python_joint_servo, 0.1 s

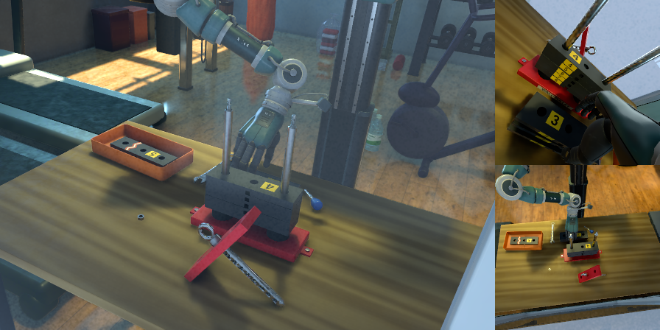R joints 60 36 -124 118 5 -83 116, 358 -90 881, -1 -9 -100, 100 -8 0, 67, tips 15 6 125, 21 88 126, 4 87 126, -13 88 122, -27 88 109. Torso joints 885. Base. Camera 1184 241 1395, -80 -35 -49, -44 90 7
arm.servo_j([1.053, 0.628, -2.158, 2.065, 0.088, -1.443, 2.030])
arm.gripper.move(0.067)
arm.move_thumb(0.015, 0.006, 0.125)
arm.move_index(0.021, 0.088, 0.126)
arm.move_middle(0.004, 0.087, 0.126)
arm.move_ring(-0.013, 0.088, 0.122)
arm.move_little(-0.027, 0.088, 0.109)
torso.move(0.885)
base.move(0.000, 0.000, 0.000)

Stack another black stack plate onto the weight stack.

arm.servo_j([1.039, 0.616, -2.154, 2.043, 0.091, -1.446, 2.034])
arm.move_ring(-0.013, 0.089, 0.122)
arm.move_little(-0.028, 0.089, 0.109)
